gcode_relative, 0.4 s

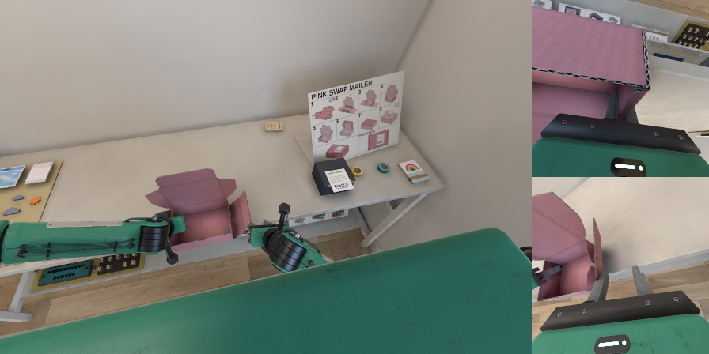R 414 -50 866, 70 23 -68, 0 -95 -32, 44. L 506 226 822, 59 1 -81, -1 100 0, 7. Base. Head -12 55. Camera 123 -15 1548, 56 -12 -82, -21 -98 0

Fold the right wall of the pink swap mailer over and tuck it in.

T1 G91 G1 X36.7 Y36.7 Z13.5 A9.4 B-0.1 C0.3 S44.2
T2 G91 G1 X0.0 Y0.0 Z0.0 A0.0 B0.0 C0.0 S0.0
